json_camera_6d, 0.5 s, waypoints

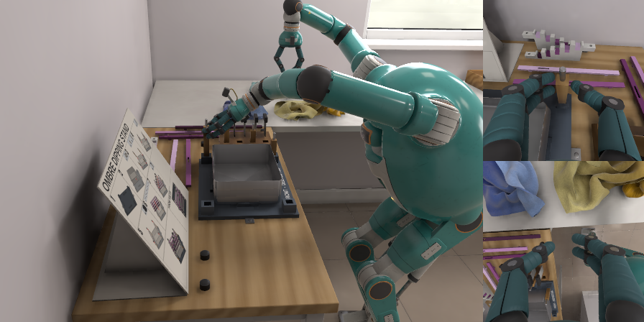R 184 -360 1699, -2 89 45, 100 -1 8, 26, tips 0 -22 145, 12 21 146, -12 21 146. L -106 -99 1382, -83 54 14, -11 -41 90, 24, tips 0 20 145, 12 -21 147, -12 -21 147. Base. Camera 648, 3 -90 -44
{"right": {"position": [0.184, -0.360, 1.699], "rotation": [-0.074, -0.446, 0.892, 0.997, -0.014, 0.076], "gripper": 0.026, "thumb": [0.000, -0.022, 0.145], "index": [0.012, 0.021, 0.146], "middle": [-0.012, 0.021, 0.146]}, "left": {"position": [-0.106, -0.099, 1.382], "rotation": [-0.546, -0.734, -0.403, -0.112, -0.413, 0.904], "gripper": 0.024, "thumb": [0.000, 0.020, 0.145], "index": [0.012, -0.021, 0.147], "middle": [-0.012, -0.021, 0.147]}, "base": [0.000, 0.000, 0.000]}

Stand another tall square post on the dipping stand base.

{"right": {"position": [0.184, -0.361, 1.699], "rotation": [-0.074, -0.446, 0.892, 0.997, -0.013, 0.076], "gripper": 0.026, "thumb": [0.000, -0.022, 0.145], "index": [0.012, 0.021, 0.146], "middle": [-0.012, 0.021, 0.146]}, "left": {"position": [-0.106, -0.112, 1.376], "rotation": [-0.543, -0.735, -0.406, -0.103, -0.421, 0.901], "gripper": 0.027, "thumb": [0.000, 0.022, 0.145], "index": [0.012, -0.022, 0.147], "middle": [-0.012, -0.022, 0.147]}, "base": [0.000, 0.000, 0.000]}
